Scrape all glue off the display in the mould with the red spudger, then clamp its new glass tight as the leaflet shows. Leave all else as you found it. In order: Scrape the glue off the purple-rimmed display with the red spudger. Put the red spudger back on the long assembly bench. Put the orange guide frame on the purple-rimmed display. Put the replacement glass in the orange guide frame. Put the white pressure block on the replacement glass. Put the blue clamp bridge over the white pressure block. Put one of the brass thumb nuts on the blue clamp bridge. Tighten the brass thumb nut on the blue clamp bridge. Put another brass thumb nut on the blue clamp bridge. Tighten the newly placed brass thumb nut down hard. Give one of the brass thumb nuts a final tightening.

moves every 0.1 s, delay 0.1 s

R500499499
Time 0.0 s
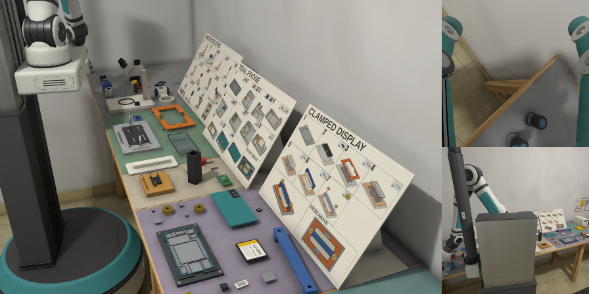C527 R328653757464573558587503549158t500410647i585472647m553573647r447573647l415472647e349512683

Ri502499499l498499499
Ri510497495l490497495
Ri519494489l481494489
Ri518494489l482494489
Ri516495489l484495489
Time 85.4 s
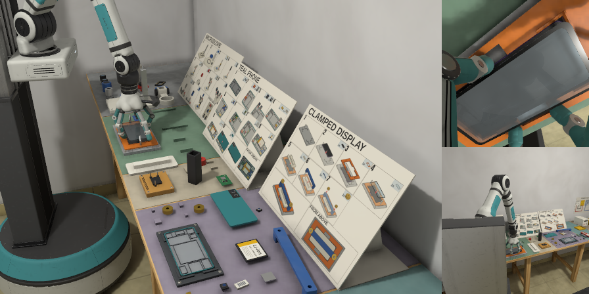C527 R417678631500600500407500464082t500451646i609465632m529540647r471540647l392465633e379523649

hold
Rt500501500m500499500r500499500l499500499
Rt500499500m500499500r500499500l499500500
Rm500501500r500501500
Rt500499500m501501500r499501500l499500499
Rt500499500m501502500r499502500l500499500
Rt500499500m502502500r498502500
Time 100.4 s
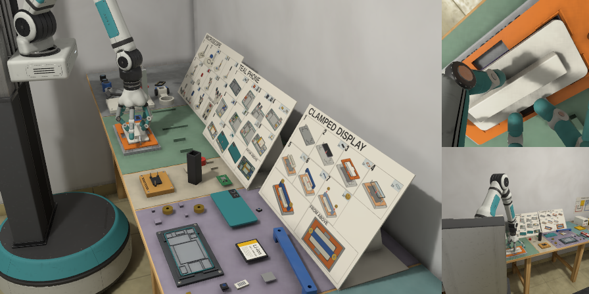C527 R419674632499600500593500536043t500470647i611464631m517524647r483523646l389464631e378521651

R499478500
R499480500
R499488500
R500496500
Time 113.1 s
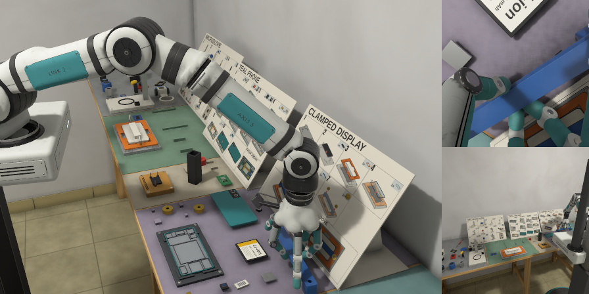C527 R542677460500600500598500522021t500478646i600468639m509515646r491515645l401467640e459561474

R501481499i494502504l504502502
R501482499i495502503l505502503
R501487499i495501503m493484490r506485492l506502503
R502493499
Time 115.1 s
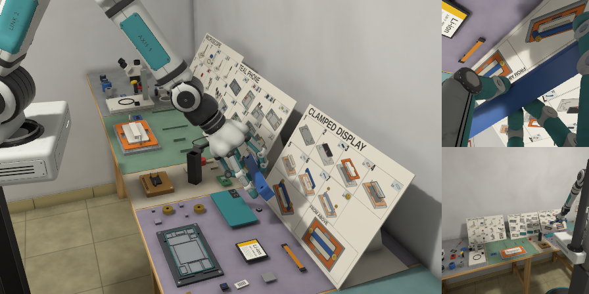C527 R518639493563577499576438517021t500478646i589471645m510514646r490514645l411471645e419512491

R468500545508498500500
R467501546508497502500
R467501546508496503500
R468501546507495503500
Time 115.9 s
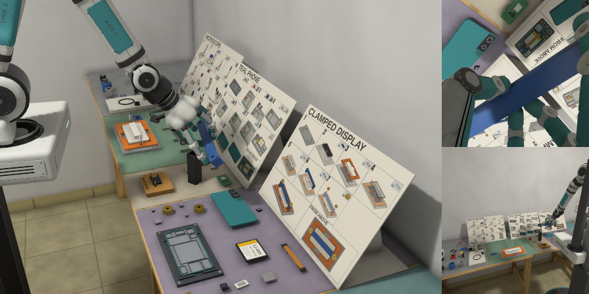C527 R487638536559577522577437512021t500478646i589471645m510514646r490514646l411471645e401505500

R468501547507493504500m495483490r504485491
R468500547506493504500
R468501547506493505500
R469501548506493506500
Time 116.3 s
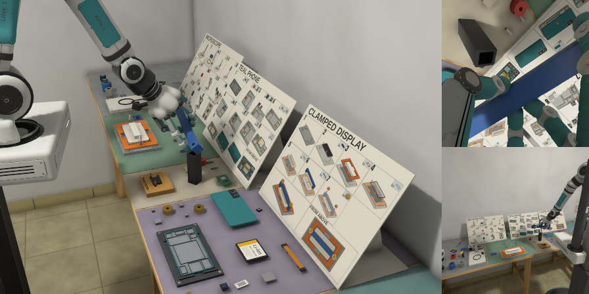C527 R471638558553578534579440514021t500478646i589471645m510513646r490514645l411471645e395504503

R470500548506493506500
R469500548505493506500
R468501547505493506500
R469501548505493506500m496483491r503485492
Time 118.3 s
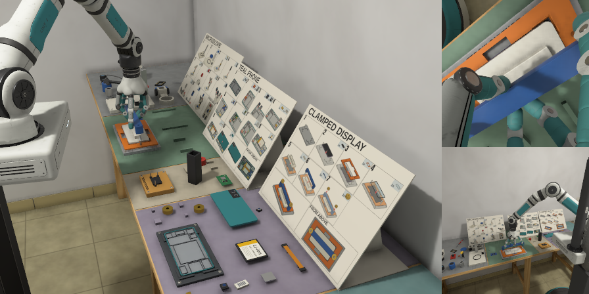C527 R419664632497600500593503536021t500478646i589471645m510513646r490514645l411471645e398534556

hold
hold
R501499498
hold
hold
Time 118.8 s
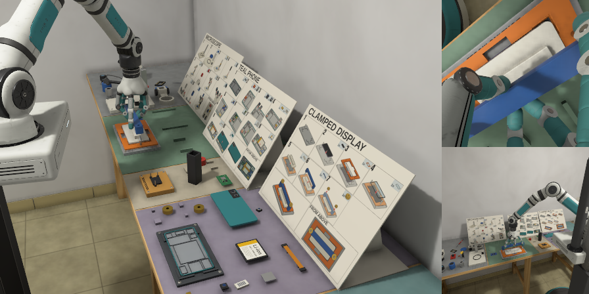C527 R419664632497600501593503536021t500478646i589471645m510513646r490514645l411471645e398533556

R501499499
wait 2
R502503499501500501500
R503506499501501502500
R503507499
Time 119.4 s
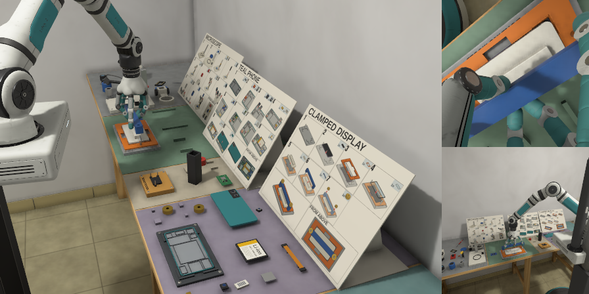C527 R419664632496600501593503536021t500478646i589471645m510513646r490514645l411471645e399533556

R502506499501500501500
R501505499
R501505499
hold
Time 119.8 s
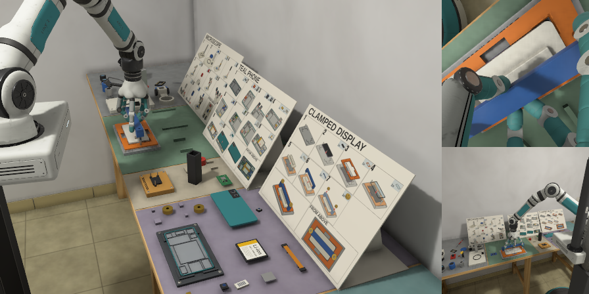C527 R419666632495600502593504535021t500478646i589471645m510513646r490514645l411471645e400535557

Rt500522486m498483491r501486493
hold
hold
R501507498
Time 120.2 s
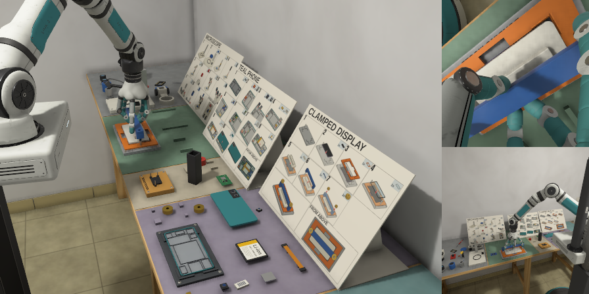C527 R419667632495600502593504535021t500478646i589471645m510514646r490514645l411471645e400535557

R501515499
R501518499
R501515498
R501509498
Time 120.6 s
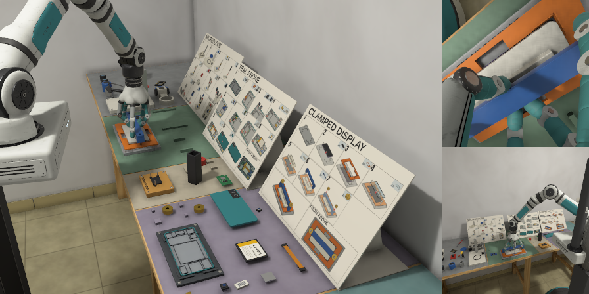C527 R419673632495600502593504535021t500478646i589471645m510514646r490514645l411471645e401538559

hold
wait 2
Rt500512494m498492496r501493497
Rt500499500m500499500r500499500
Rm501500500r499500500
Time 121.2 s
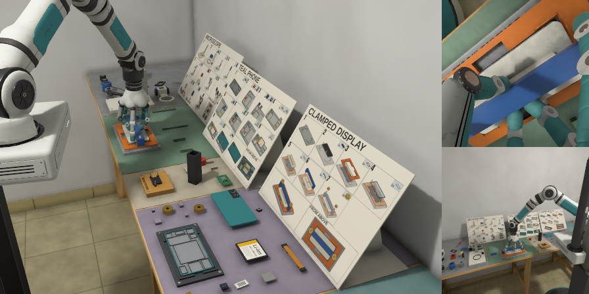C527 R419675632495600502593504535022t500478646i589471645m510514646r490514645l411471645e401539560

Rm501500500r499500500
Rt500500499m501501499r499501499
Ri502499499r498501499l498499499
Rt500496500i503499499m503504500r496505500l497499499
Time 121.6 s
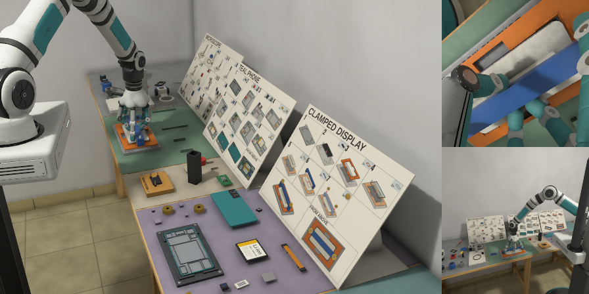C527 R419675632495600502593504535026t500475646i589471645m511516646r489516645l411471645e401539560

Rt500492500i513496493m507509500r493508501l487496493
Ri513496492m506508500r495507501l484495490
Rt500497500i510497493m504505500l485495490
R501501499t500501501i511496491l489496491
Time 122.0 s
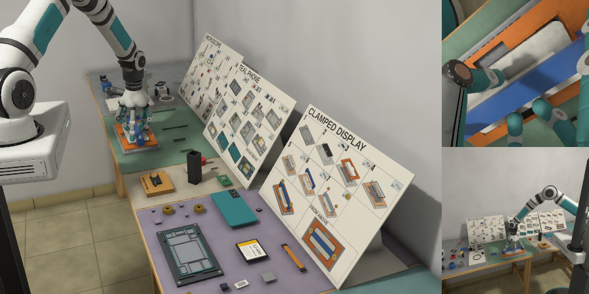C527 R419675632495600502593504535043t500468646i602467639m517523646r483522646l398467638e401539560

Rt500503501i511496491l492497494
R501498499
R501493499t500501500i506498495
R501489499l499499499
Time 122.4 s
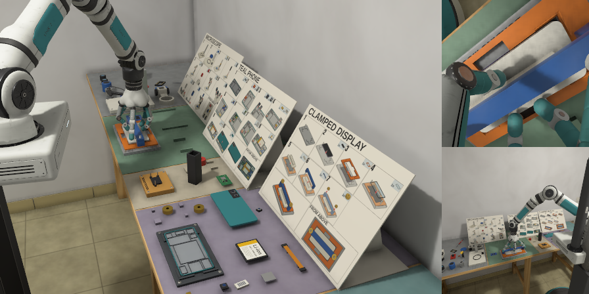C527 R419674632495600502593504535043t500470647i610464632m518524646r483523646l388464630e401539560

R501486499
R501484499
R501483499
R501488499
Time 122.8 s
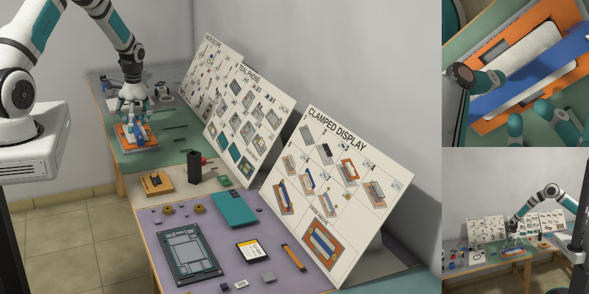C527 R419667632495600503593504536043t500470647i613463629m518524646r483523646l387463629e400536557

hold
hold
R501500499
hold
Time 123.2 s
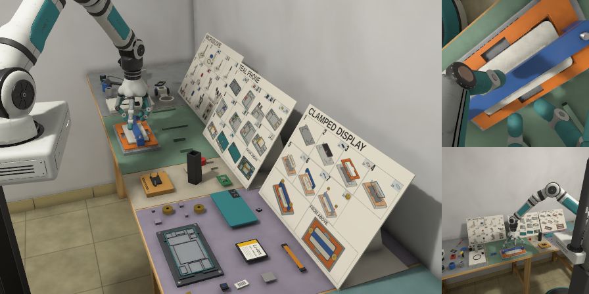C527 R419665632495600502593504535043t500470647i613463629m518524646r483523646l387463629e399534556

Rt500497501i499500501m502503502r498503502l501501501
Rt500483504i493502506m510515505r489515505l507503506
Rt500463505i483506512m523532505r477532505l517506512
Rt500452501i476508515m530542500r470542500l523507515
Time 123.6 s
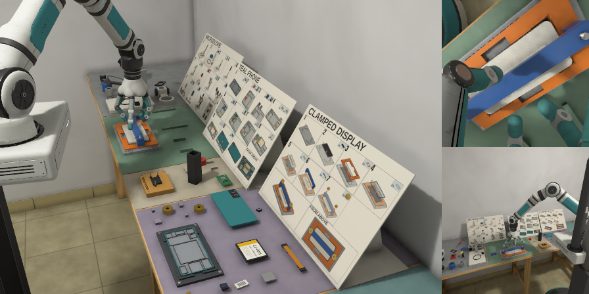C527 R419665632495600502593504535063t500460650i609464632m523532650r477532650l391465633e399534556

Rt500458496i480507512m526535496r474536496l520506512
Rt500474494m515521494r485521494
Rt500488496
Rr498503498
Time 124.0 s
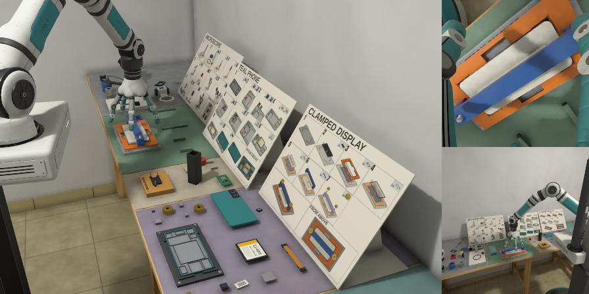C527 R419665632495600502593504535158t500412647i587472646m551571648r449571648l413471646e399534556

Ri499500500
Rt500501500
R503497494500499500500t500507500i496501500m498497500r502497500l504502500
R506492485500498500500t500511500i493502500m496494500r504494500l507503500
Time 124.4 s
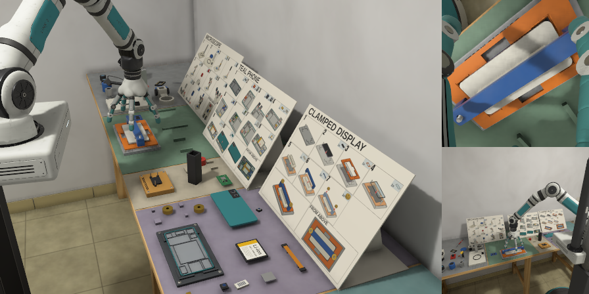C527 R419665632495600502593504536158t500410647i585472647m553572646r447573647l414472647e399534556

R510484474501496499500t500512500i491503500m494492500r506492500l509503500
R513477463502495499500t500509500i490503500m494492500r506492500l510503500
R516474456501494499500t500506500i490503500m494492500r506492500l510503500
R520475453501493498500t500505500i490503500m494491500r506491500l510503500
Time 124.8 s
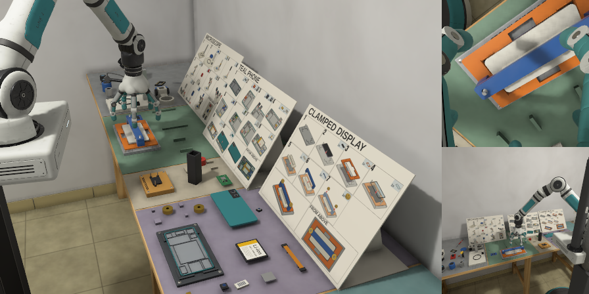C527 R424656619496600504591502542138t500424647i574476647m546563647r454563647l426476647e400525547

R523480451501494498500t500504500i490503500m493491500r507491500l509503500
R526486450500495498500t500505500i490503500m493491500r507491500l510503500
R529492451499496498500t500506500i490503500m493491500r507491500l510503500
R532497451499497498500t500508500i490504500m493491500r506491500l510503500
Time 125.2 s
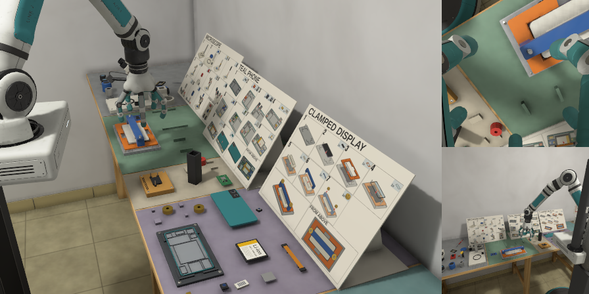C527 R435648597499600506587498550116t500430647i562480647m538552647r462552647l437480647e400514531

R534500450499497497500t500508500i490504500m493490500r507491500l510503500
R534501449500497497500t500508500i489504500m493490500r507491500l510503500
R534501449500497497500t500508500i489503500m493490500r507490500l511504500
R534501450499497497500t500509500i489503500m493490500r507490500l511504500
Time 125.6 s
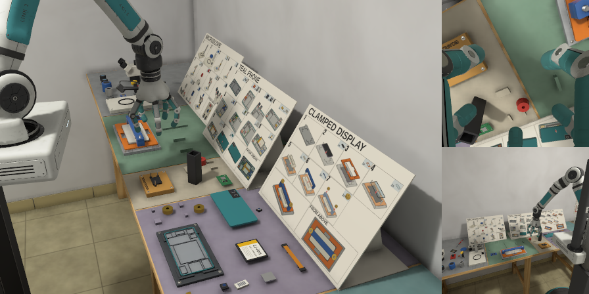C527 R449647575502600506584495554092t500440647i550484647m529541647r470542647l449483647e402510520

R532503450499498497500t500509500i489503500m493490500r507490500l511504500
R528505449499498497500t500510500i488504500m493490500r507490500l511504500
R522508448499498497500t500510500i488504500m493491500r507490500l512504500
R515511448499499498500t500511500i489504500m497495500r503495500l512504500
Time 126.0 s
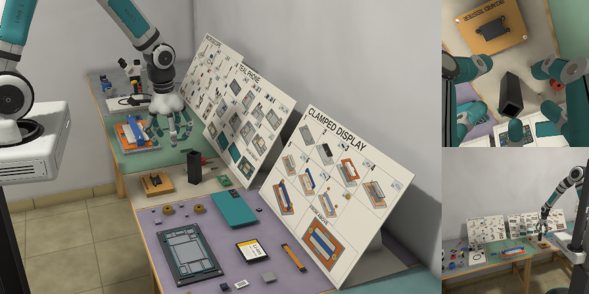C527 R462649553506600506582491557065t500451647i537488647m521529647r478530647l462488647e405509511

R508515447499500498500t500511499i494502499m497495499r503495499l506502499
R501519446498501497500t500511499i495502499r502497499l506502499
R495520448498502498500t500511500m498497500
R493520451498502498500t500507498i487504495m493490496r507490496l513504495
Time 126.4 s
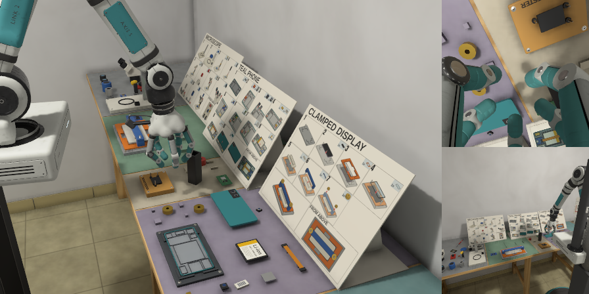C527 R464655530510599505582489557047t500465646i528491647m518524646r482524646l471491647e408508505

R493519459t500499500i499500500m499500500r501500500l501500500
R495514470499501499500t500500501m501501501r500501501
R498509481t500503500i499500500m499499500r502498500l501500500
R500504491t500515493i482506490m488484490r512484490l518506490
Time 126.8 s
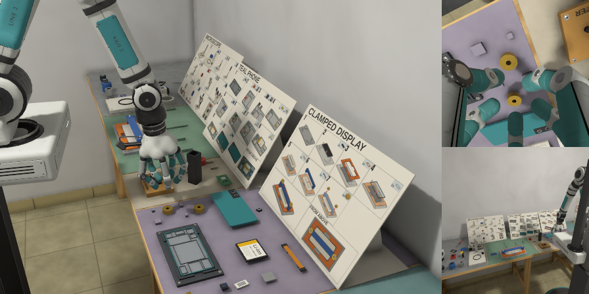C527 R461662514512599504582488556041t500468647i525492646m516522646r484522646l475492646e411509500

R501502497t500501500i502499501m501502501r499501501l498499501
R501501499499500500500t500498502m504506503
hold
hold
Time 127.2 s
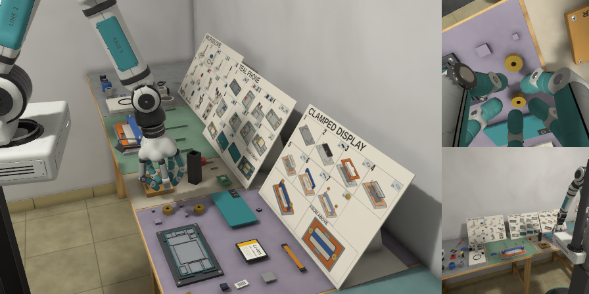C527 R461662513512599503582488556035t500472646i523492646m515520646r486520646l476492646e412509499

hold
R502511498500500503500i501500500r499501500l499500500
R502522498499500506500
R503530498499500507500
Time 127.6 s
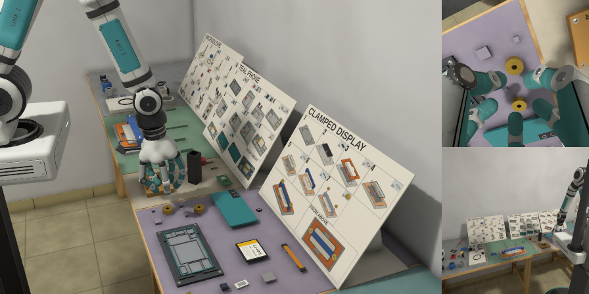C527 R461665513509600502583491556040t500472647i527491647m516523647r484523647l473491647e414510500

R502533499499500507500
R501529499499500505500
R501524499499500503500
R501520499
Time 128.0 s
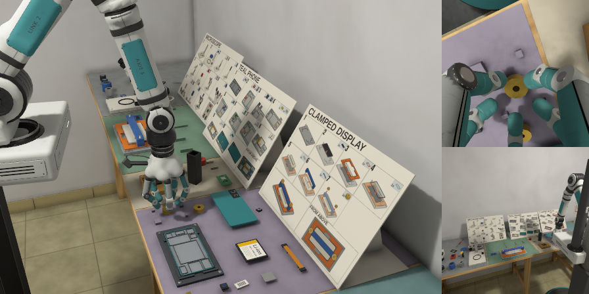C527 R461678513500600500583500556040t500472647i527491647m516523647r483523647l473491647e428519503

R501517499
R501510499
R501504499
hold
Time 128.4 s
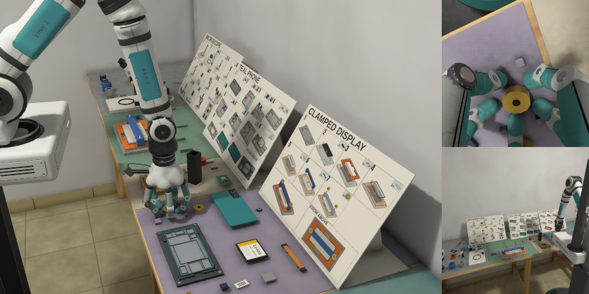C527 R461683513500600500583500556040t500472647i527491647m516522647r483523647l473491647e434524505

hold
Rt500504500i497501500m498497500r502497500l503501500
Rt500505500i495502500m497496500r503496500l505502500
Rt500505500m497496500r503496500
Rt500505500i495502500m496495500r503496500l505502500
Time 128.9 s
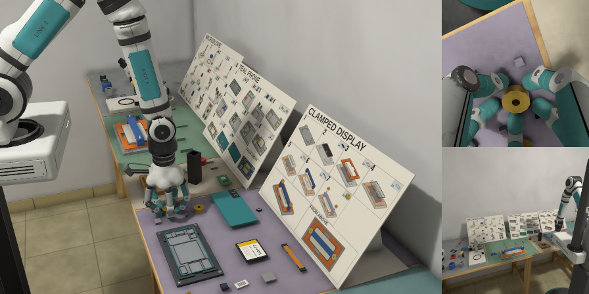C527 R461683513500600500583500555035t500475647i524492647m516521647r485520647l476492647e434524505

Rt500505500i495502500m496495499r503496500l505501500
Rt500505500i495502500m496495499r503496500l505501500
Rt500501500i499500500m496494499r503495500l505502500
Rt500501499i498500499m499499499r501498499l502500499
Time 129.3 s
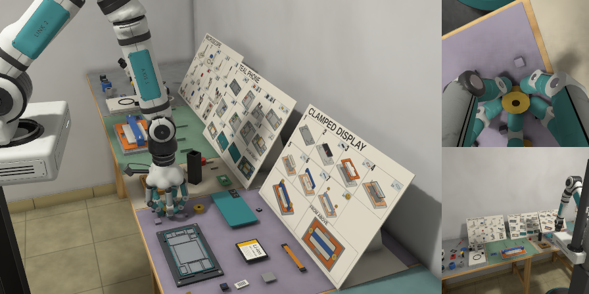C527 R461683513500600500583500555026t500480647i521494647m513517647r487518648l480494647e434524504

Rt500509495i487504493m493490493r508489493l512504493
Rt500517491i476507486m486482487r513481486l522507486
Rt500522487i470510480m482476481r518475480l529509480
Ri471509480
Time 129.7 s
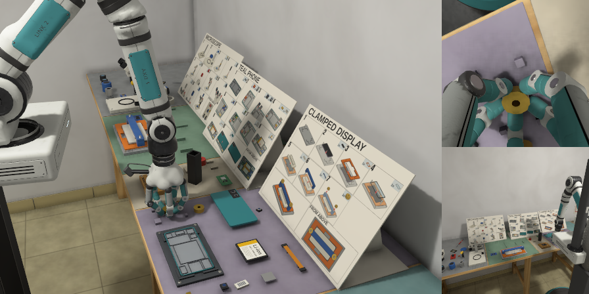C527 R461683513500600500583500556022t500482646i519494646m512516646r488516646l482495646e434524505

R501499498t500520488l528507481
R501496498
R501493499i473510481r518477481
R502492500
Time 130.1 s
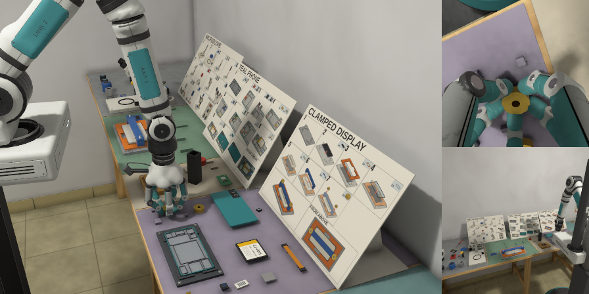C527 R461682513500600500583500556022t500482646i518493646m511516646r488515646l482495646e434523504

R502488499
R501483499
R501481499
R501483499
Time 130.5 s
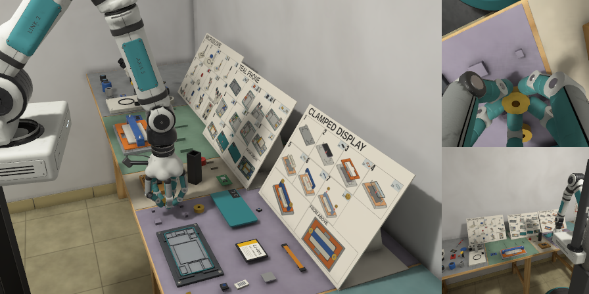C527 R461675513500600500583500556022t500482646i518494646m511516646r488515646l482495646e428519503

R501489499
R502496499
hold
Ri473511481r519477481l528506481
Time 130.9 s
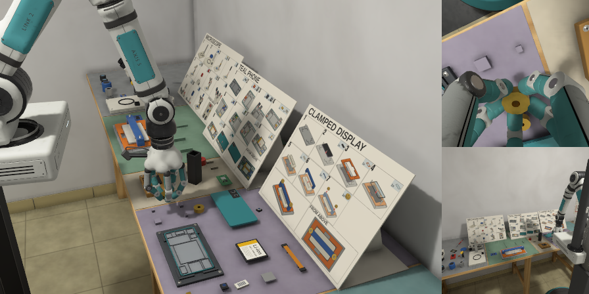C527 R461671513500600500583500556022t500482646i518494646m511516646r488515646l482495646e423515502

hold
hold
R501499507501494498500
R500497516501488496500
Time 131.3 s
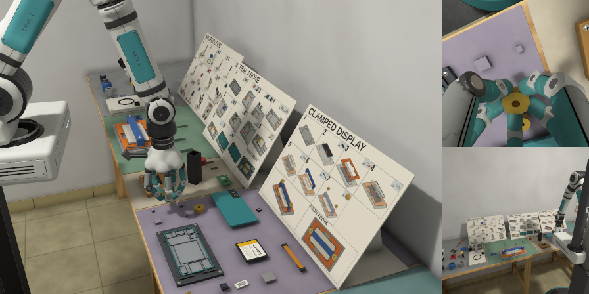C527 R461671513500600500582500557022t500482646i519494646m511516646r488515646l482495646e424516502

R500494525501482493500
R501493532502476491500
R501492536503474490500
R501491536502473489500
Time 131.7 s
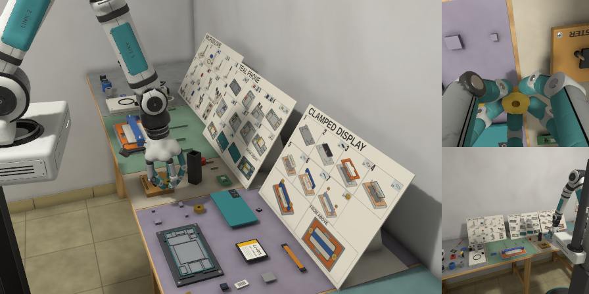C527 R461668526512599504561490579022t500482646i519494646m511516646r488515646l482495646e418513506

R502490535502473489500
R503490533502475490500
R503493522502483493500
R502496511502491496500
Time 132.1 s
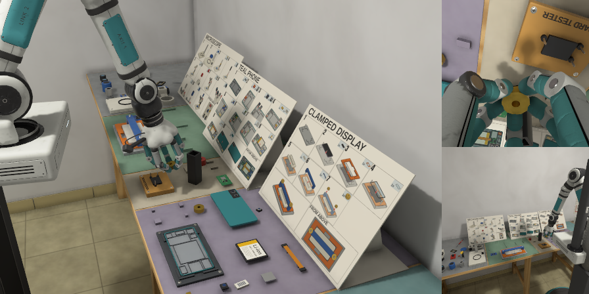C527 R461663542525596513524481595022t500482646i519494646m511516646r488515646l482495646e412511511

R503497505501495498500i473511481m484477482r520478480l528505481
R503497504501495499500
R503497505501495498500
R503497504501495499500
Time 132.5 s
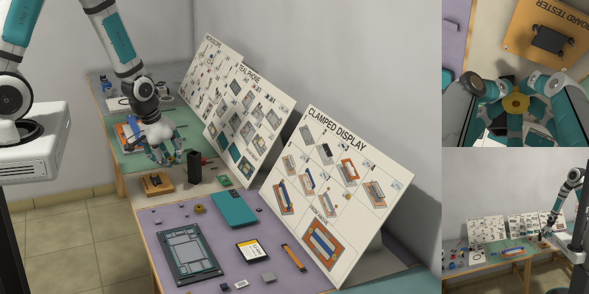C527 R461663547527595516515480597022t500482646i519494646m511516646r488516646l482494646e410511512

R505496502501495499500
R506496501501495499500
R505498501501495499500
R504501501501495498500
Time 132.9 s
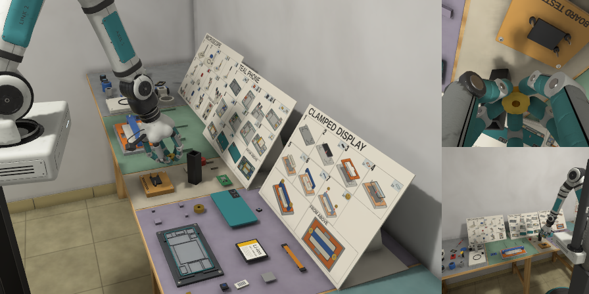C527 R461662550528594518507479598022t500482646i519494646m511516646r488516646l482494646e410511513

R501500508500491496500
R498495522499483493500
R494493531499476491500
R490496532498474490500
